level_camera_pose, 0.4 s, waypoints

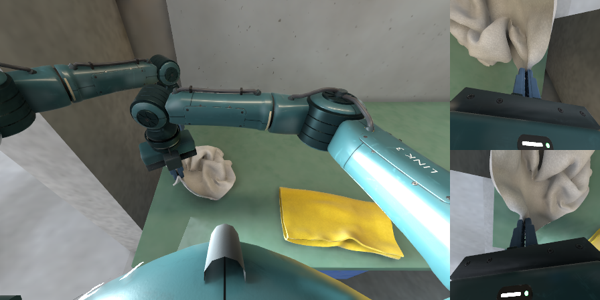R -125 374 283, 1 100 6, 90 -3 43, 4. L -152 378 461, 0 100 5, -97 -1 26, 4. Base. Head 0 45. Camera 1287, 0 71 71, 100 0 0
R469593321501600506590497543004 L462595365500600505403499526004 B500500500 E500500

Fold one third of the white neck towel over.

R473581321501600509586494550000 L461582364500600509401499514000
